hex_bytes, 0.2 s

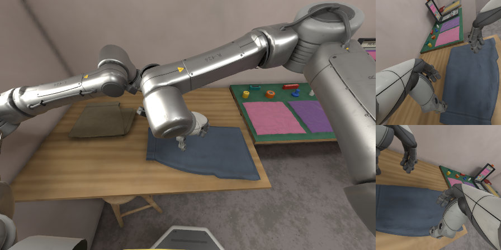R 7 390 290, -3 100 0, 58 2 81, 64, tips 12 11 134, 25 91 135, 6 91 135, -11 92 131. L -108 387 425, -1 100 -9, -81 -6 -59, 64, tips 12 -11 134, 25 -91 135, 6 -91 136, -11 -92 131. Base. Head 3 48. Camera 1357, 0 74 67, 100 0 0

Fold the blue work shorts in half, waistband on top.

9127928687BA8038B260880080080080080080080080080080080080077384685E82E80A94362A800800800800800800800800800800800800800800800800800
